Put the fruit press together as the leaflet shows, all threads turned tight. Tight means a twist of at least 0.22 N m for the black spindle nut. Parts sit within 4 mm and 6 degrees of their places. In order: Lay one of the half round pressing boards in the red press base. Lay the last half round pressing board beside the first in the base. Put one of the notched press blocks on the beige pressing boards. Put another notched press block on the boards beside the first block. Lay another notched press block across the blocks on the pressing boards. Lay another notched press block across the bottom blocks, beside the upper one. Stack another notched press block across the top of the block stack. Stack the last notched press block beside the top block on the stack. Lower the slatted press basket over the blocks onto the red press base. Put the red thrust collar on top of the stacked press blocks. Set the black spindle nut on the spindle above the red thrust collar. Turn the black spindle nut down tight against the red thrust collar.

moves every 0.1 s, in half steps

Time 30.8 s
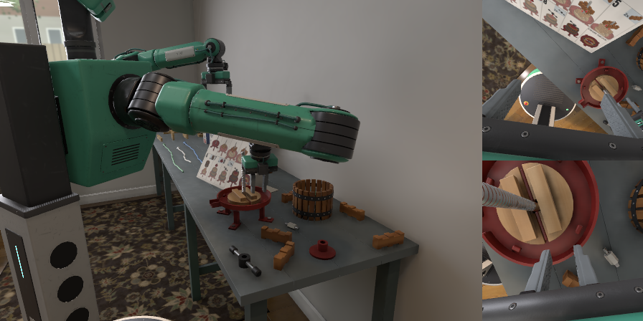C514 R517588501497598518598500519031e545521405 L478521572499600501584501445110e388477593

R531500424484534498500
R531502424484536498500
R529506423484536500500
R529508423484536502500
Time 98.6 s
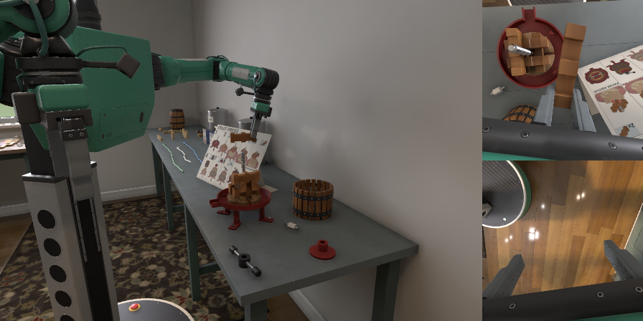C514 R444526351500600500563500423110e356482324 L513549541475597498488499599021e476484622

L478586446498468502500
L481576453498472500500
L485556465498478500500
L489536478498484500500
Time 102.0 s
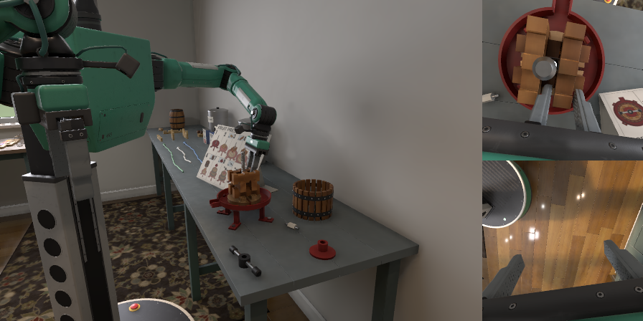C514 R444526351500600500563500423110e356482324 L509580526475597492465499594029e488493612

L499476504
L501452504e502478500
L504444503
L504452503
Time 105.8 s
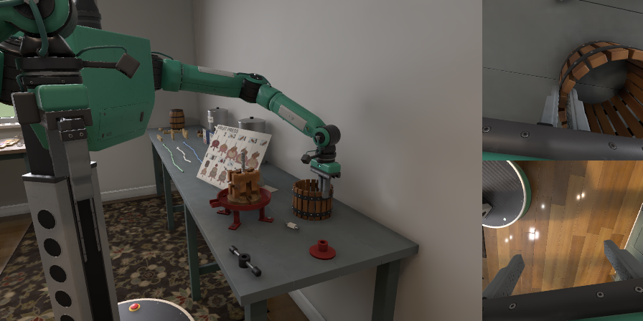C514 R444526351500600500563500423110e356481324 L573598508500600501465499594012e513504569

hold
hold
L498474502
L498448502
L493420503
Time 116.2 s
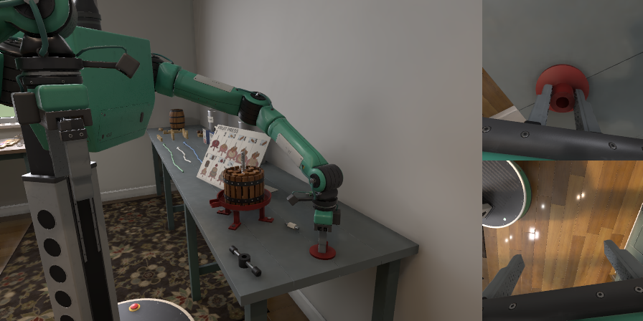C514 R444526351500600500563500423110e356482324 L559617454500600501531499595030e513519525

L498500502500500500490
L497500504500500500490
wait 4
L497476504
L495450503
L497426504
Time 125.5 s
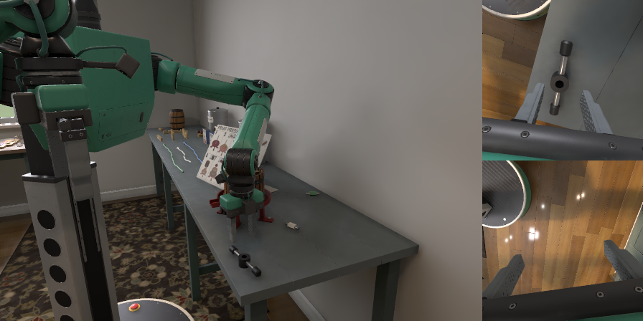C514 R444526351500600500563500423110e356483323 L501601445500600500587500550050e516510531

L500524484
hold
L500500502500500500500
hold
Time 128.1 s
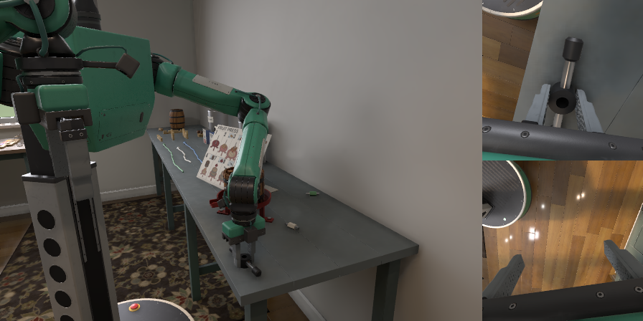C514 R444526351500600500563500423110e357483323 L501619442499600501587500550034e512520525

L498476502
L497450504
L499432506
L498426512
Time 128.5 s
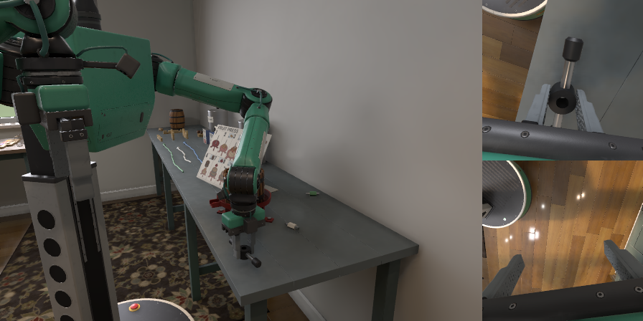C514 R444526351500600500563500423110e356483323 L502611443499600501587500550034e514515527

L494428525
L493436546e513458534
L493436564500498500500e513456552
L493430576e510452566
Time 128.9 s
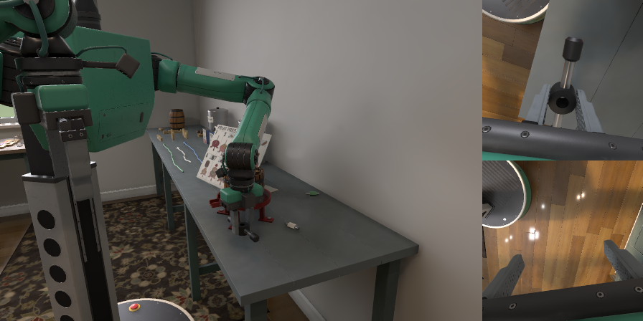C514 R444526351500600500563500423110e356483323 L501596451499600501586500551034e518506537

L492428584500498500500e505452574
L491428586e501450579
L489428585500498500500
L491430588
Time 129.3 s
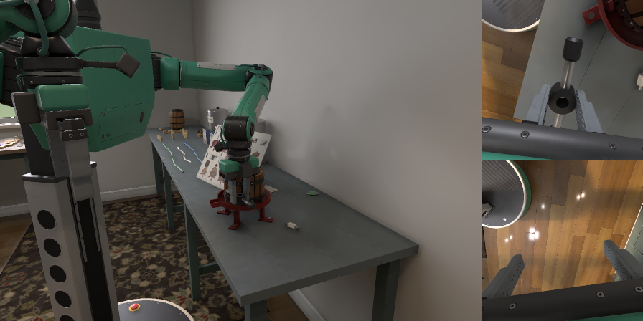C514 R444526351500600500563500423110e356482323 L499581469500600500586500552034e518495556

L491432590
L491434592500498500500
L491436592e469456586
L491438592
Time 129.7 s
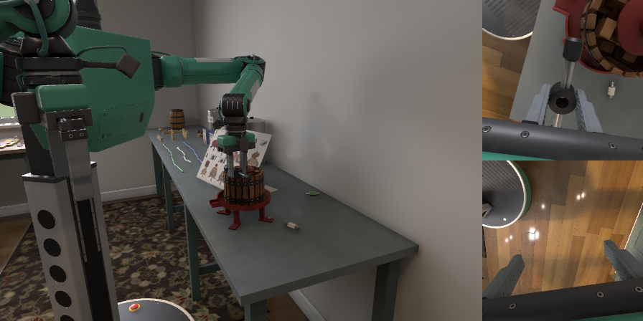C514 R444526351500600500563500423110e356483323 L498567487500600500585500553034e512485577

L490438594500498500500
L490440594
L491446588
L493456576e447480571
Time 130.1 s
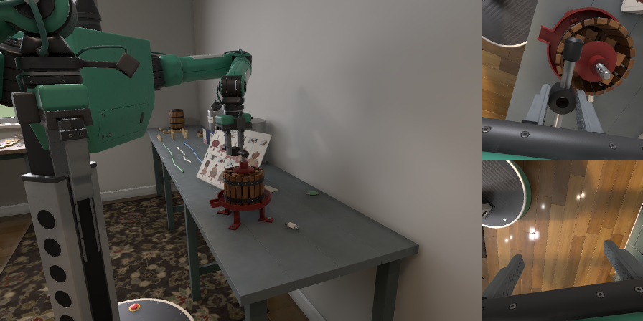C514 R444526351500600500563500423110e356483323 L496554506500600499584500554034e499480599

Re506498499 L495472562e458486550
L495486548
L492500537500498500500
L492512529
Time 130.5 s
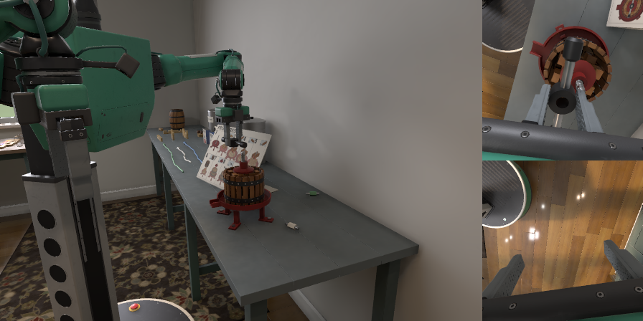C514 R444526351500600500563500423110e356482324 L495551517500600500584500554034e490479610

L493510517
hold
hold
hold
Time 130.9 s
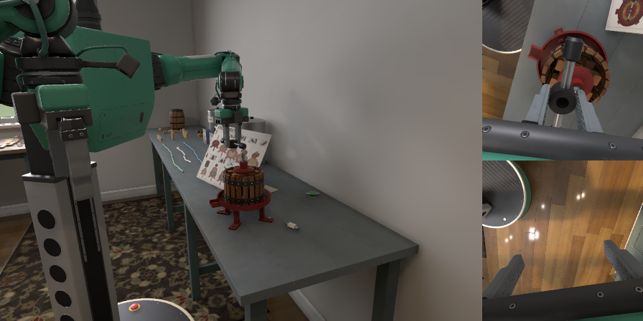C514 R444526351500600500563500423110e356482324 L494552519500600500584500554034e488480612

L520498503
L540500504502502500500
L542506502
L532512503
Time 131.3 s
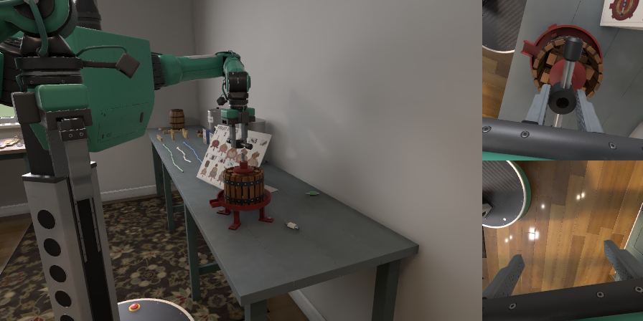C514 R444526351500600500563500423110e356482324 L501553519499600501584500554034e489480610

L516516502
L504518503
L499518504
L499514504
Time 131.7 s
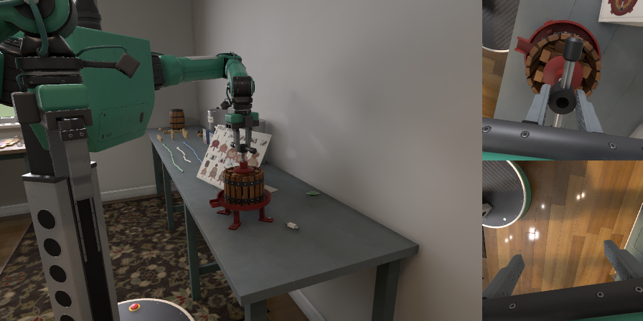C514 R444526351500600500563500423110e356482324 L503557519500600501584500554034e490482610

L500508502
L499506504
hold
hold
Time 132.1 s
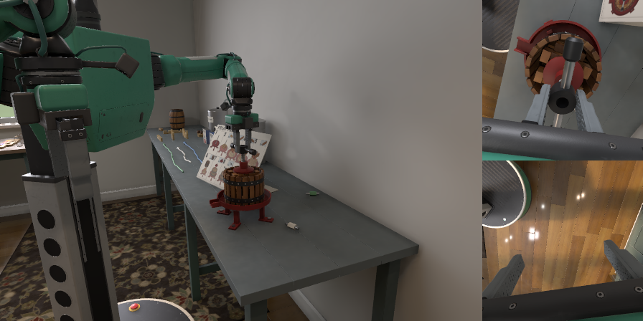C514 R444526351500600500563500423110e356482323 L503557519500600501584500554034e490482610

L499506504500546500500e512494490
L500506502500590500500
L500506502498608500500e512492486
L500504502498610500500
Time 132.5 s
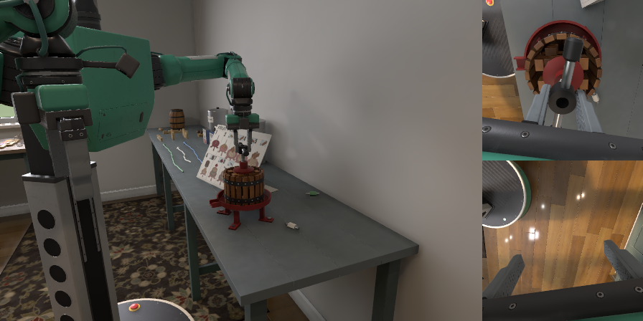C514 R444526351500600500563500423110e356482323 L503557519500600501600500504034e491481609

L498504502500612500500
L497504504500612500500e512496486
L497504504498612500500
L497502504500604500500
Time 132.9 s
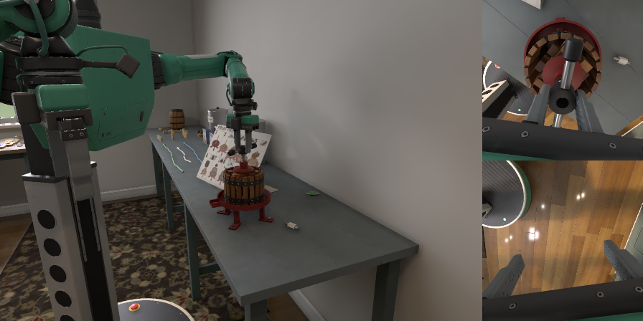C514 R444526351500600500563500423110e356482324 L503558519500600501571500429034e491480609

L497502504500566500500
hold
hold
hold
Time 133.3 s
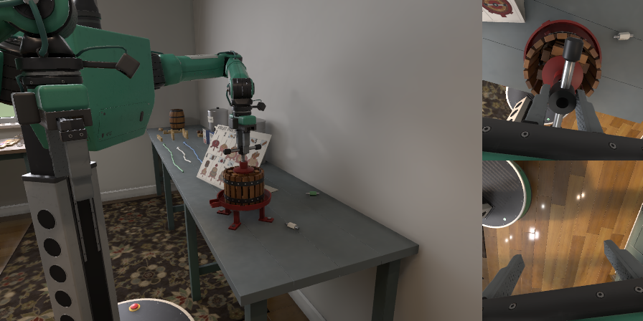C514 R444526351500600500563500423110e356482324 L503558519500600501548501412034e491480609

L497502504500500500510
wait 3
L498500502
hold
hold
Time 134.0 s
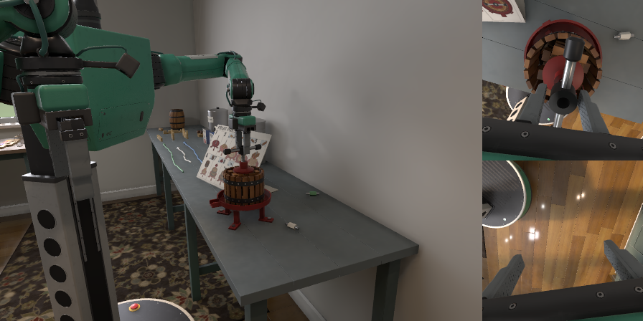C514 R444526351500600500563500423110e356482324 L503558519500600501548501412044e491480609

hold
L497482504
L497464504e503480496
L499460508e501478496
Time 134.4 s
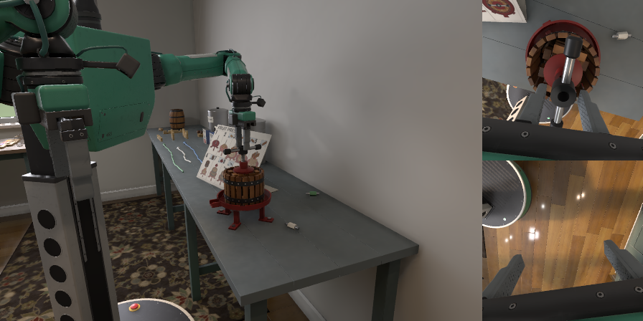C514 R444526351500600500563500423110e356482324 L503553519500600501548501412044e490478610

L500468516
L502484529
L502498541
L503502545
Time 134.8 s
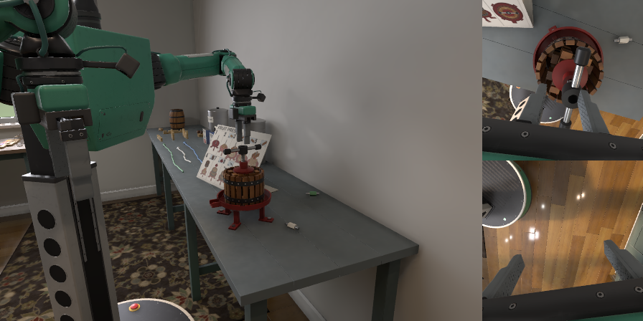C514 R444526351500600500563500423110e356482324 L504550525500600501548501412044e485478615

L502502539
L501502522
hold
hold
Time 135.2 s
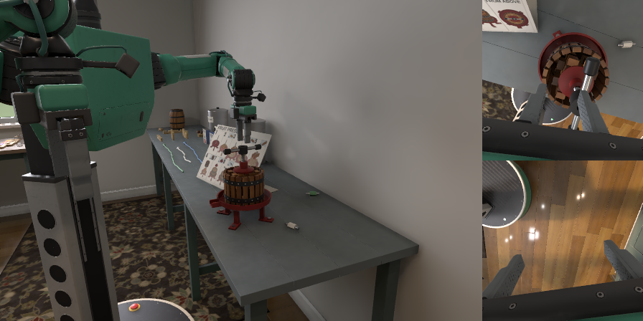C514 R444526351500600500563500423110e356482324 L504550528500600501548501412044e480479618

L499500504498500498460
L497500504498500498460
L497500504500500500463
hold
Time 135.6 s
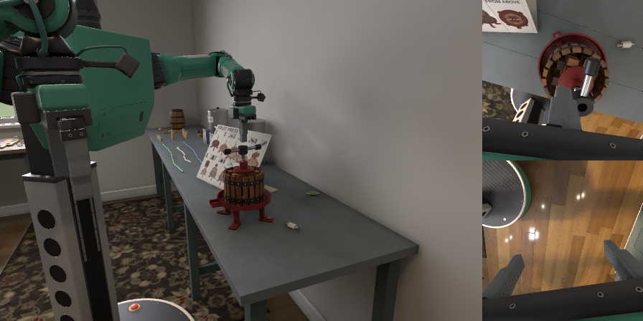C514 R444526351500600500563500423110e356482324 L504550529501600501548500412000e480479619

hold
hold
hold
L497516504
L499532504
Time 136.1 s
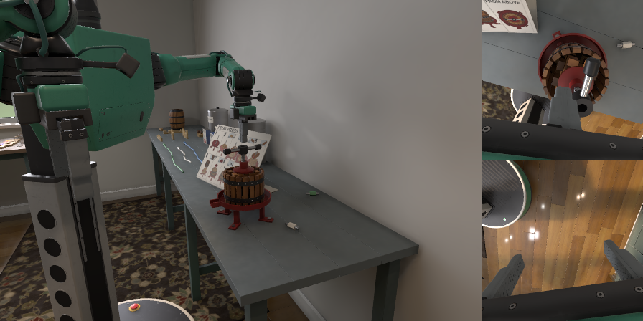C514 R444526351500600500563500423110e356482324 L504552529501600501548500412000e480480619

L500538502
L504532501
L515520496
L525508492e530490476
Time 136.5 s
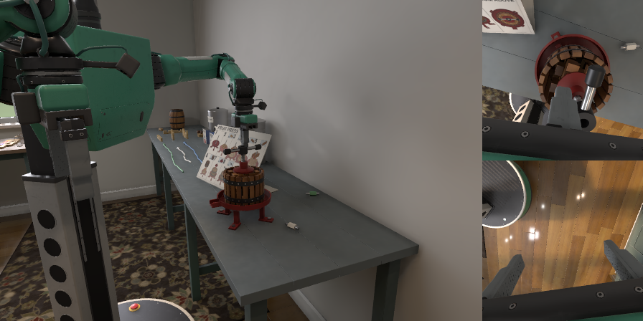C514 R444526351500600500563500423110e356482324 L506558528501600501548500412000e482482617

L531502482
L529500470
L517502450
L506502432
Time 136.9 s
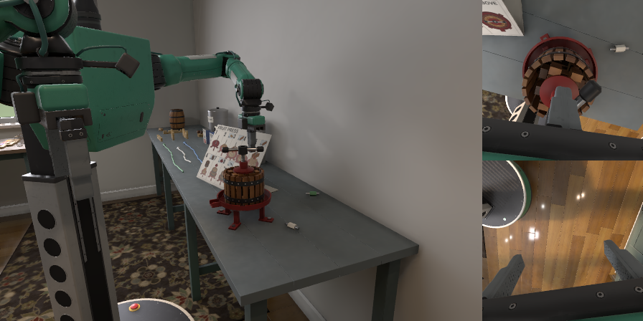C514 R444525351500600500563500423110e356482324 L512559521501600501548500412000e490480610

L479502434
L455502449
L431504478e525494467
Re507504497 L421504504e505498493
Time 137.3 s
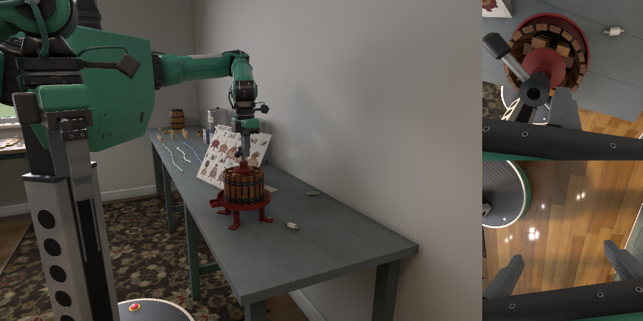C514 R445526351500600500563500423110e356482324 L504560510501600501548500412000e498479601

L431502532
L453504556
L485502573
L513502579
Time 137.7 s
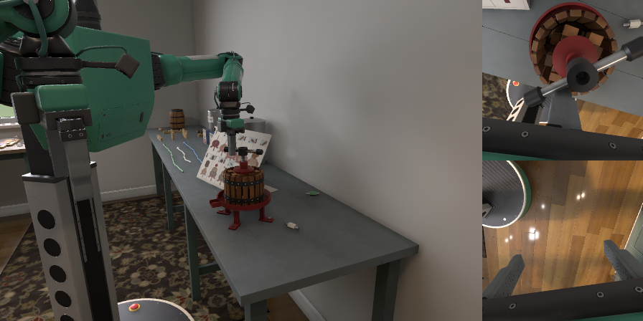C514 R444526351500600500563500423110e356482324 L494560520501600500547500412000e489481611

L539502564
L557502539
L570502504e525490479
L570502476e553484453
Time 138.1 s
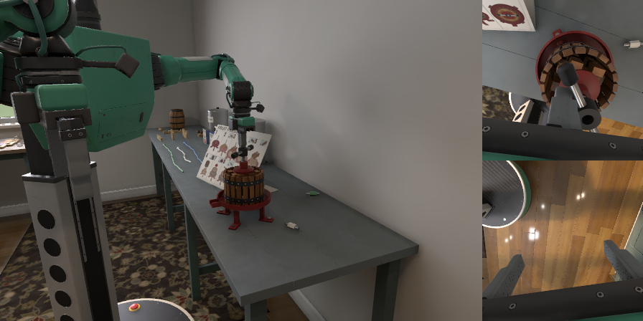C514 R444526351500600500563500423110e356483323 L505560528500600500548500412000e483482616

L552502451e568488437
L524502435e571492428
L490504432e565492429
L462502440
